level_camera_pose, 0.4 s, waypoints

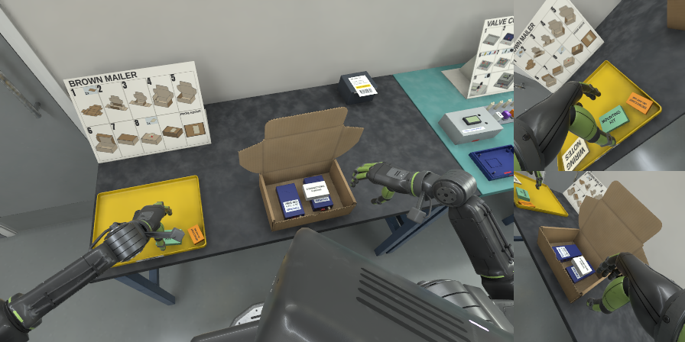R 296 689 375, -17 98 12, -69 -20 69, 56, tips 15 11 125, 21 82 126, 4 82 125, -13 82 121, -27 85 109. L -274 763 296, 0 100 -1, 7 -1 -100, 89, tips 15 5 124, 24 -99 125, 6 -99 125, -10 -40 66, -21 -39 60. Base. Camera 848, -1 84 54, 100 1 0
R574672344483598512431480569056t500500500i500500500m500500500r500500500l500500500 L432691324500600499507499400089t500500500i500500500m500500500r500500500l500500500 B500500500

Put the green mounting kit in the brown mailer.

R574672344483598512431480569055t500499500m500499500l500501500 L432692324500600499507499400081t500494500i500506500m500506500
